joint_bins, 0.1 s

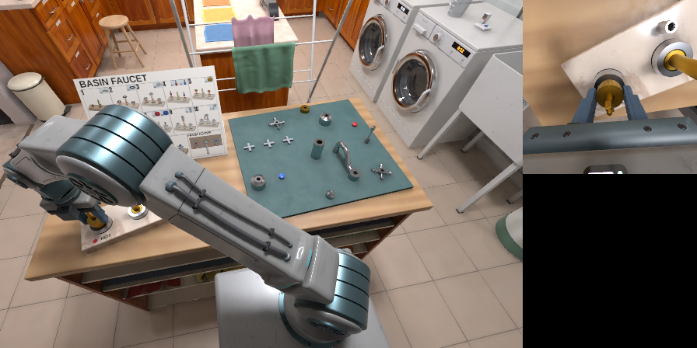R joints -61 47 -2 77 3 56 63, 373 528 74, -2 1 -100, -10 -99 0, 38. Torso joints 540. Base. Camera -4 136 682, 58 -11 -80, -19 -98 0

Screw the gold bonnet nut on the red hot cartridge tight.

122 129 118 128 136 129 166 66 128 128 128 128
